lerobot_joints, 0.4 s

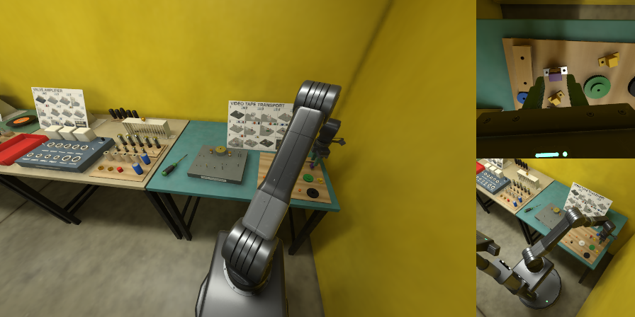R joints 25 57 61 0 62 59, 602 -324 902, 0 0 -100, -99 -11 0, 35. Torso joints 481. Base. Head 8 43. Camera -86 10 1527, 72 10 -69, 14 -99 0
{"j1.pos": 25.0, "j2.pos": 56.8, "j3.pos": 61.1, "j4.pos": 0.1, "j5.pos": 62.2, "j6.pos": 58.9, "grip.pos": 32, "t1.pos": 481.2, "forward.pos": 0.0, "left.pos": 0.0, "turn_left.pos": 0.0, "pan.pos": 8.1, "tilt.pos": 43.5}

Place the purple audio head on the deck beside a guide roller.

{"j1.pos": 25.0, "j2.pos": 58.1, "j3.pos": 61.6, "j4.pos": -0.3, "j5.pos": 60.2, "j6.pos": 57.8, "grip.pos": 32, "t1.pos": 481.2, "forward.pos": 0.1, "left.pos": -0.1, "turn_left.pos": 0.0, "pan.pos": 8.0, "tilt.pos": 43.5}
